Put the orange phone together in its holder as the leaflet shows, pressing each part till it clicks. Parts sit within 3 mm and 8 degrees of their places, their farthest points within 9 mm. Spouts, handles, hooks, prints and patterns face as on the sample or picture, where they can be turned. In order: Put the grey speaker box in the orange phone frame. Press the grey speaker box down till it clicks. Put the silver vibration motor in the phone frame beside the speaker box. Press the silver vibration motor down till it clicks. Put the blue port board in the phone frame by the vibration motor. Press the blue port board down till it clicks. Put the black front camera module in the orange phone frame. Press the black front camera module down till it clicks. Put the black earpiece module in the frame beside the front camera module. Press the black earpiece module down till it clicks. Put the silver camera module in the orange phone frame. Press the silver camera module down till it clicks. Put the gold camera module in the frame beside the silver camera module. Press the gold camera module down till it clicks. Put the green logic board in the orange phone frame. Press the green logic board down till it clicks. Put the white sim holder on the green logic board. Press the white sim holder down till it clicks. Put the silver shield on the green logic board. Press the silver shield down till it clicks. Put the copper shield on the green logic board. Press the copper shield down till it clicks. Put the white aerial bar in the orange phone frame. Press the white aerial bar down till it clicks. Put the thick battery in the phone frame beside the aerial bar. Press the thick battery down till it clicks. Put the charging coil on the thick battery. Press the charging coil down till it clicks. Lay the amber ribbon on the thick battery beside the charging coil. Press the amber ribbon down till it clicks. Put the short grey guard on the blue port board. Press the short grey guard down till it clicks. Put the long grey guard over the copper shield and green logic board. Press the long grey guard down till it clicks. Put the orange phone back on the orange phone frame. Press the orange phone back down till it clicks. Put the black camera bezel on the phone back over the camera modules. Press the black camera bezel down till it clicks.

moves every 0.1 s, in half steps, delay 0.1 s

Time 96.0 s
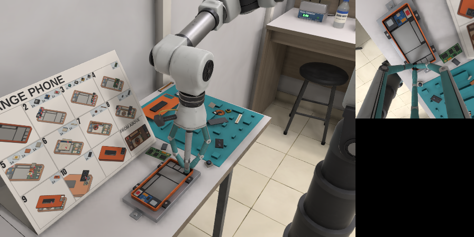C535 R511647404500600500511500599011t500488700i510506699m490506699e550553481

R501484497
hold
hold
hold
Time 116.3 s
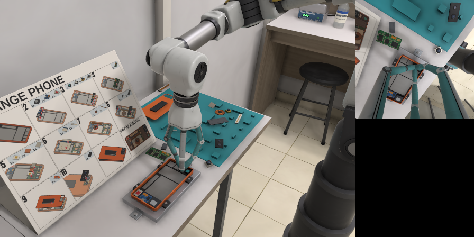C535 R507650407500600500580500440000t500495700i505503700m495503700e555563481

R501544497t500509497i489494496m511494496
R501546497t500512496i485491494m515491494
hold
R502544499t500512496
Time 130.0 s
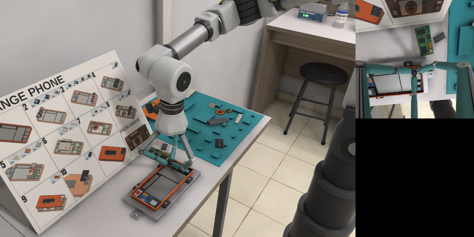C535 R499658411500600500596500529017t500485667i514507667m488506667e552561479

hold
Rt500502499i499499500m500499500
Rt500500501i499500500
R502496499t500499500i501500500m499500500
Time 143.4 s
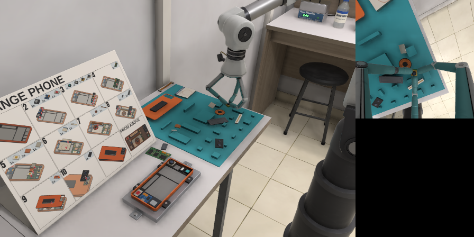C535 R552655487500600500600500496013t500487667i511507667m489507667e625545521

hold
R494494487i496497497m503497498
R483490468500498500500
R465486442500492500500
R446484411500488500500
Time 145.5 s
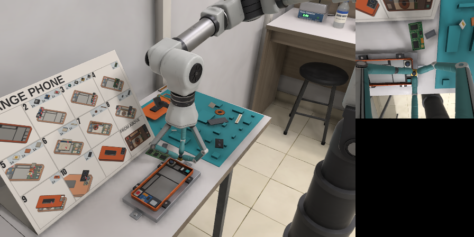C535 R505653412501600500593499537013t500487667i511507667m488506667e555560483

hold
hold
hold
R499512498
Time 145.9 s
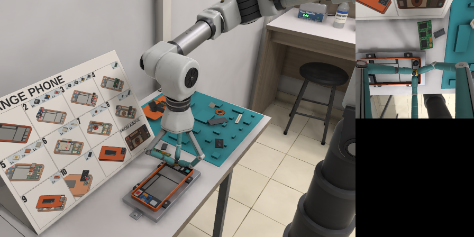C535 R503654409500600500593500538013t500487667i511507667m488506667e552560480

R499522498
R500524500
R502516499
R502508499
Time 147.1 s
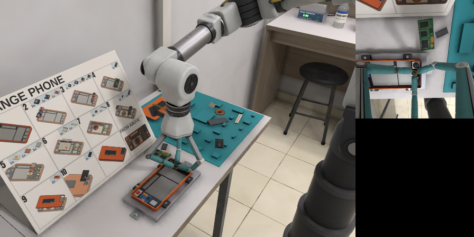C535 R503658409500600500593500538014t500486667i511507667m488507667e553562479

hold
R501494497i502501501
R501486497e498488504
R501480497
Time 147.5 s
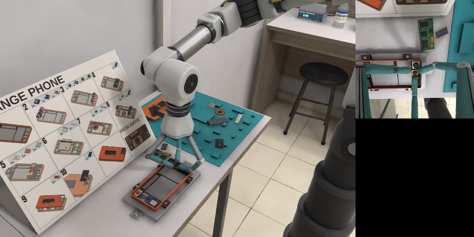C535 R503657409500600500593500538018t500485667i513508667m487507667e553562479

R501478497
R502480499
R499484498t500500501m499501500
hold
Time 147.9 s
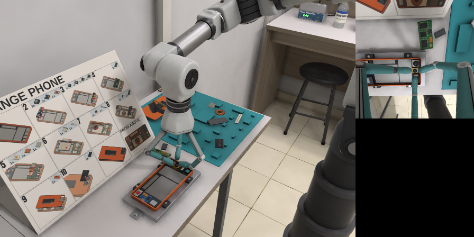C535 R503654409500600500593500538018t500485667i514508667m487507667e552560480

hold
R501498497
Rt500499500
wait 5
R498498494500484500500t500505500i496497500m504498500
R496498491500470500500
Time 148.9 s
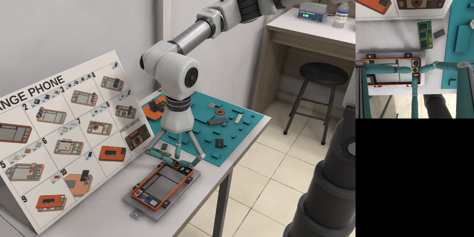C535 R503654409500600500593500538020t500483668i514508667m486508667e552559480

R494498487500458500500t500505500i496497500m504498500
R493498486500454500500t500505500i496498500m504497500
R494498487500452500500t500505500i496498500m504497500
R494498487500452500500t500505500i496498500m504497500
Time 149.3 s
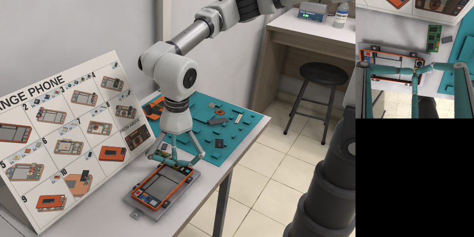C535 R502654408500600500582500558006t500491668i508504667m491505667e551558479

R495498486500452500500t500505500i496498500m504498500
R495502486501454502500t500504500i496498500m504498500
R495514489501466502500t500502499i498499499m502499499
R497526492t500504497i496497497m504498497
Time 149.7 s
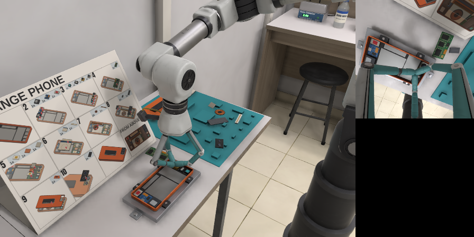C535 R501654406500600500566500575000t500495669i505504668m494503668e549557477

R499526496m504498497
R501518497m504498498
R503508501
R504502502
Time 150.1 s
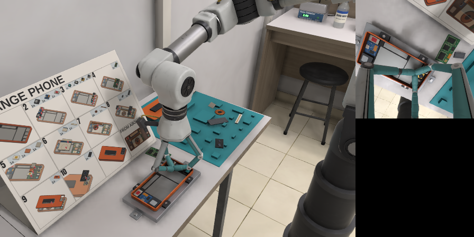C535 R501658406500600500559500580000t500495668i505503668m495503667e549559476

R506500505
R506498505
Ri496498498
R504498502
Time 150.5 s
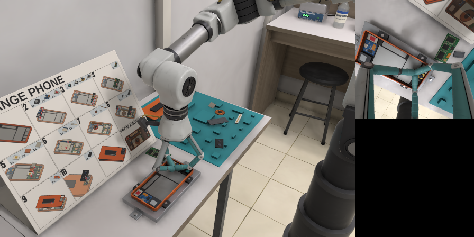C535 R501658406499600500559500581000t500495668i505503667m495503667e550559476

R502490499t500503498i496499498
R503482501
R510480510
R516486520t500503498
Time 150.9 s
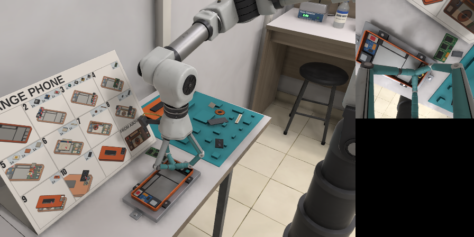C535 R502657407500600500559500581000t500495668i505503668m495503667e550558477

R515498519i497498498
R510508510
R504518502
R502528499
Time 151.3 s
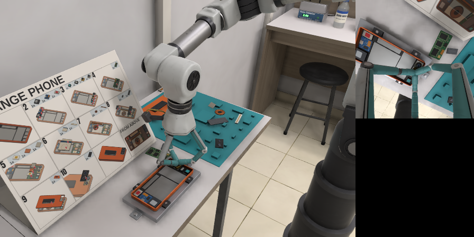C535 R504656410499600500559500580000t500495667i505503668m495503667e552557480

R502536499t500503498i496498498
R503544501t500505498i493495497m506495497
R503544501i492494497m507494497
Rt500505500
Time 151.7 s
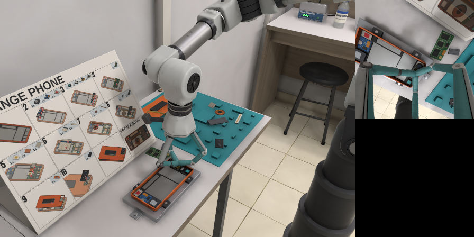C535 R503657409499600500559501580000t500497663i505505664m495504664e552558480

Rm507494499
Rt500505501
hold
hold
R504512502
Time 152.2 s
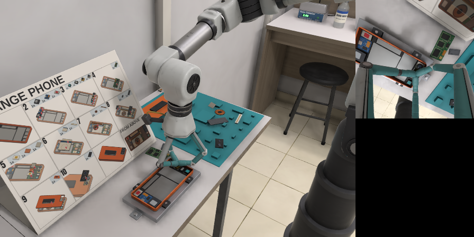C535 R503658409499600500559501580000t500498662i505505663m496505663e551559479

R504484502
R504448502501500497500
R504420499
R503422498i492494496
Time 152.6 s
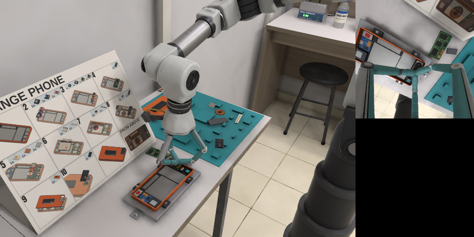C535 R504656410500600500559500580000t500496667i505504667m495503667e552557480

hold
hold
R501494497
hold
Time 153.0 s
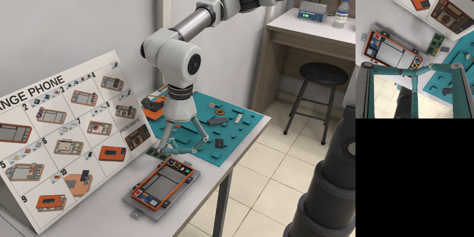C535 R504646410500600500559500580000t500496667i504503667m495503667e551552482

hold
Rt500504498i495497497m504497498
Rt500503499i497497498m503498499
R501498497t500502499i497498499
Ri497498498
Rm503499498
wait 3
Ri497498498
hold
hold
R495518489t500502498
R492538481
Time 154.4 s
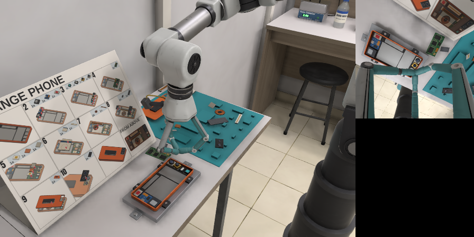C535 R504646410500600500559500580000t500495668i505504668m495504667e551552482

R487556475
R487558475
R491548480
R495534486m503498499
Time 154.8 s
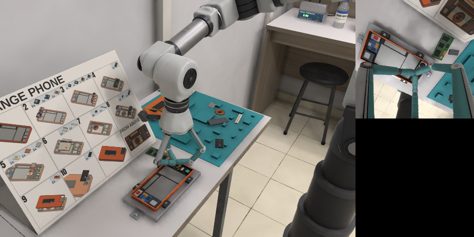C535 R502654406500600500559500580000t500495667i505503668m495504667e550557478

R498520494
hold
R502504499
R503500501
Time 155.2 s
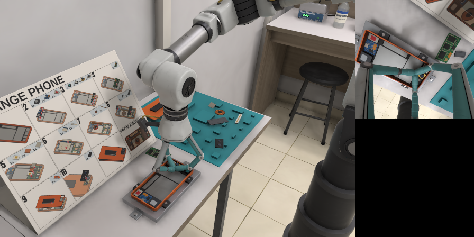C535 R502658406500600500559500580000t500495667i505503668m495503667e549559476

R504500502
R504500502
hold
hold
R500494500
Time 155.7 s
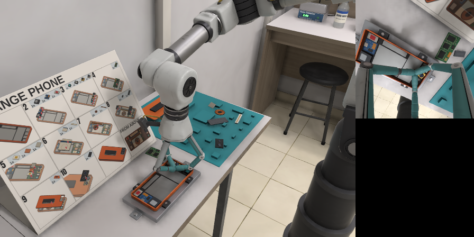C535 R502658406500600500559500581000t500495667i505503668m495503667e550559476

R500484500i497500499
R508456512
R515432521i497499498
R515432521
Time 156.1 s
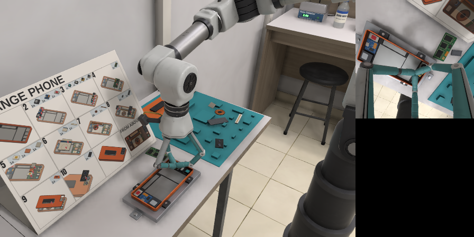C535 R503654407500600500559500580000t500495667i505504668m495503667e550558477

R509448513
hold
hold
hold
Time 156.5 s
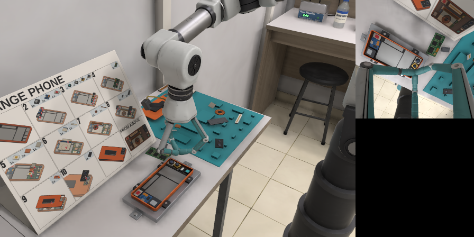C535 R504647410500600500559500580000t500495667i505504668m495503667e551553482

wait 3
R501498497
Ri496499498
hold
hold
R501508497500514500500t500501499i497499499m502499499
R501520497500530500500t500497499i501501499m499501499
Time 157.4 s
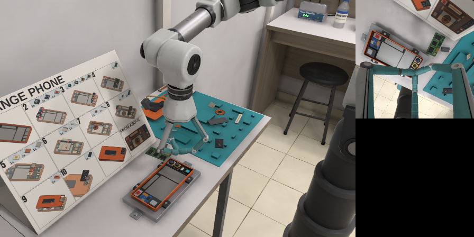C535 R504646410500600500560500580000t500495667i505504668m495503667e551553482

R501530497500544500500t500493500i505503500m495503500
R501534497500550500500t500492500i506504500m494503500
R501532497500546500500
R501528497500540500500i502501500
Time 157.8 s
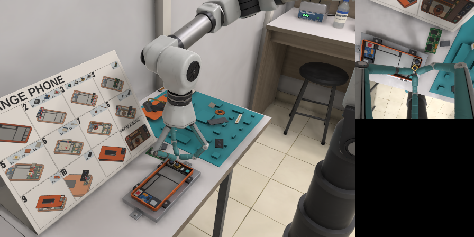C535 R504651410500600500577500564012t500487667i510507668m490506667e552556481

R501524497500526500500
R501522497t500501501
R502518499i500499500
R502514499
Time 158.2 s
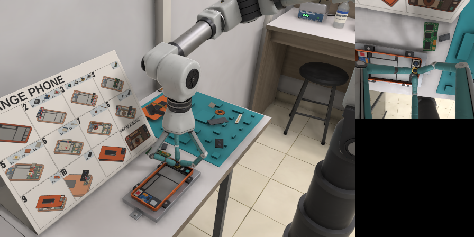C535 R504655410500600500585500553014t500486667i511507668m489507667e553559481

hold
hold
hold
hold
Rt500501500
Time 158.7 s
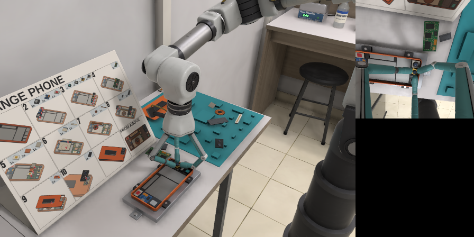C535 R504657410500600500585500553013t500487668i511507668m489507667e553560480

Rt500503498i497498498m503498498
Rt500502500i498499500m502499500
Rt500501499i499499499
Rt500503499i497498499m503498499
Rt500500501i499500500m500499500
Rt500502500i497499499m502498499
Rt500502499i497498499m503499499
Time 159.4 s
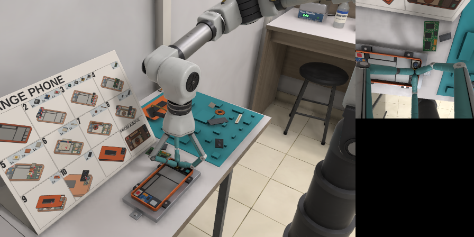C535 R504657410500600500585500553006t500491666i508505667m492505667e553560480

Rm503499499
Rt500502499
hold
hold
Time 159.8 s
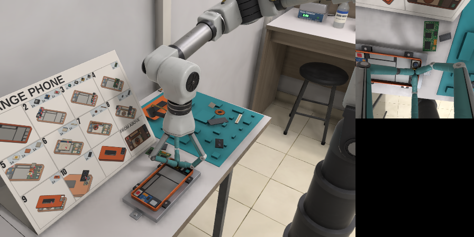C535 R504657410500600500585500553005t500492666i508504667m492504667e553560480

R501498497500488500500
R501496497500474500500
R499496496500458500500
R499496496501450502500i496499498m503498498
R499500496501460502500
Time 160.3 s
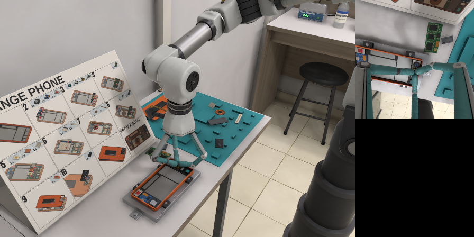C535 R504657410500600499578500562005t500492666i508504667m492505667e553560480

R501500497500476500500
hold
R501500497
hold
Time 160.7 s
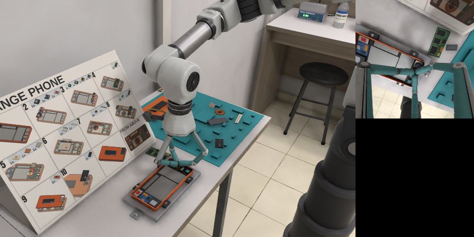C535 R504657410500600499566500575005t500492666i508504667m492505667e552559480

hold
hold
R501500497502502499500
R501502497
R501506497
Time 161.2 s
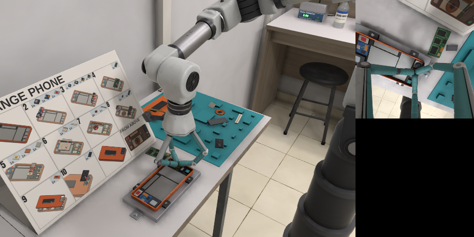C535 R504657410500600499566500575005t500492666i508504667m492505667e552559480

R501514497
R501524497
R501534497
R502542496
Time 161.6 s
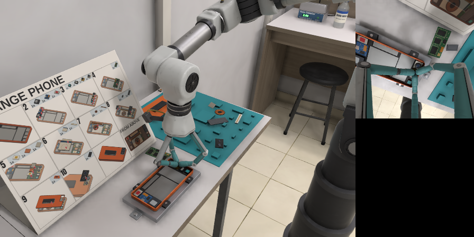C535 R504658410500600500567500574005t500493664i508506666m492505666e552559480

R503540498
hold
R504538499
hold
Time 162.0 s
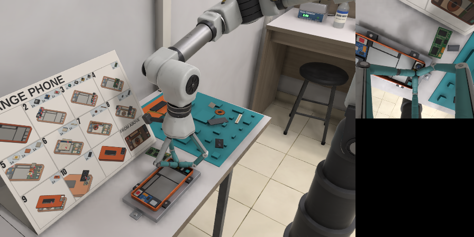C535 R504658410500600500567500574005t500494662i508507663m491506664e552560479

hold
R504514499t500500502i498498502m502498501
R504492499t500500501i499500500m501500500
R504482499t500501500
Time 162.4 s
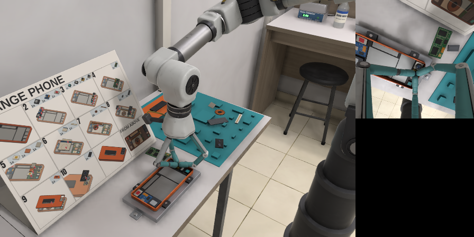C535 R504658410500600500567500574005t500494662i508507663m491506664e552560479

R503472498500500500500t500500499
R503450498
R502434499t500496502i501499502m499500502
R502438499t500495504i502499503m498500502
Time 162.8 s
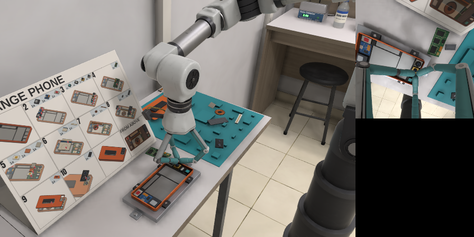C535 R504654410500600500567500574005t500494662i507507663m492506664e552558480

R500452500t500495504i503499503m498500502
R503472498t500497503i502500502m498500502
Rt500498502i502500502
R501494497
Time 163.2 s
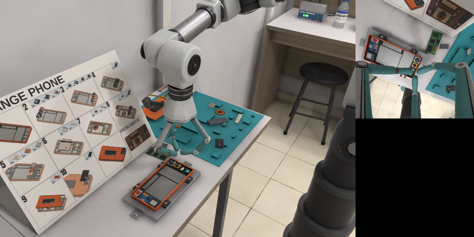C535 R504647410500600500567500574011t500489666i510506666m490506666e551553482

hold
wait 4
R501490497
R501484497
R501482497
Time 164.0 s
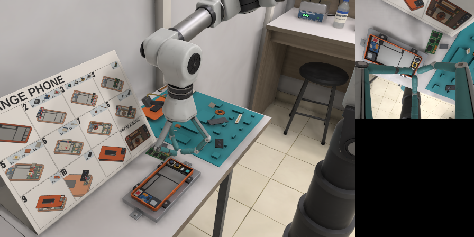C535 R504645410500600500567500574012t500488667i511506668m489506667e551553482

R501488497
hold
hold
hold
Rt500499501m499500501
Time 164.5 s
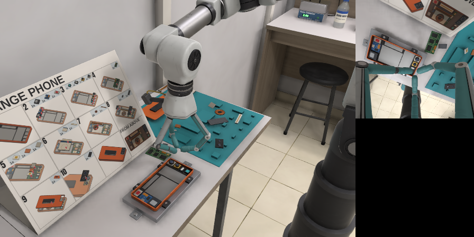C535 R504644410500600500567500574012t500488667i511506668m489506667e551552483

Rt500491510i508505511m492505511
Rt500464527i530517527m471517527
Rt500436531i555532531m445532531
Rt500436519i560535518m440535518
Ri540523504
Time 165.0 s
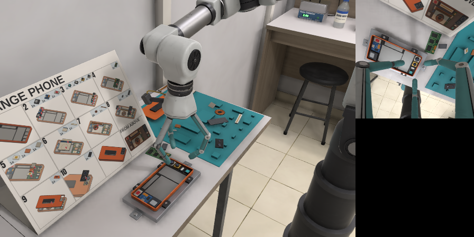C535 R504644410500600500567500574086t500448696i542524696m458524696e551552483

hold
Rt500492499i505503499m495503499
Rt500494499
Rt500501499i498499500m502498500
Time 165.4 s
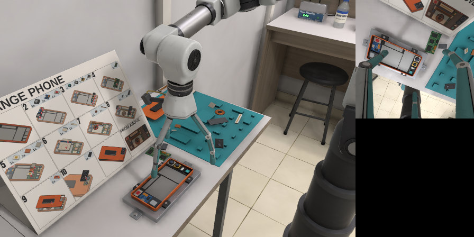C535 R504644410500600500567500574175t500408700i582547700m418548700e551552483

R498496501500508500500t500510500i492495500m508495500
R496494508500516500500t500511500i490494500m510494500
R493492512500528500500t500511500i490494500m510494500
R491494516500538500500t500511500i490494500m510494500
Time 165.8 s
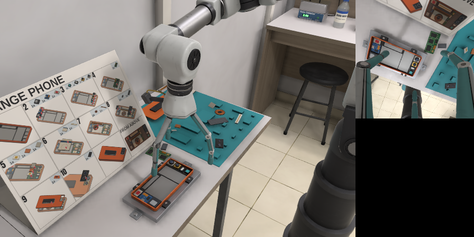C535 R504644410500600500568500573164t500412700i577544700m423544700e551552483

R490494514500546500500t500511500i490494500m510494500
R489496515500548500500t500511500i490495500m510494500
R490496514500548500500t500511500i490494500m510494500
R491498516500548500500t500511500i490494500m510494500
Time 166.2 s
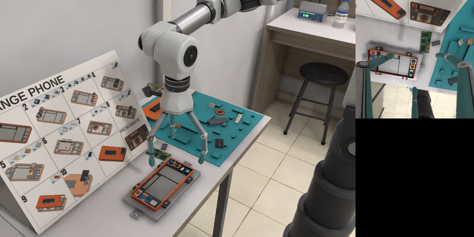C535 R502643413500600500584500554131t500428700i562536700m438536700e553552484

R491498516500550500500t500511500i490494500m510494500
R491498516501550502500t500511500i490494500m510494500
R489498515503548501500t500511500i490494500m510494500
R490498514502548499500t500511500i490494500m510494500
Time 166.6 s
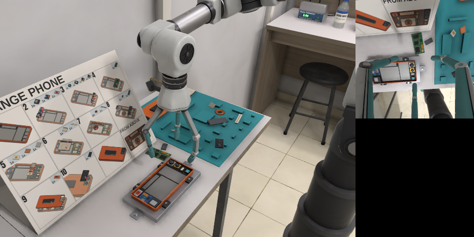C535 R501643416500600499596500529101t500443700i550529700m450528700e554553485

R490500514500548500500t500512500i490494500m510494500
R492500513500548500500t500512500i490494500m511494500
R490500514500548500500t500512500i489494500m511494500
R490500514500550500500t500505499i494497499m506497499
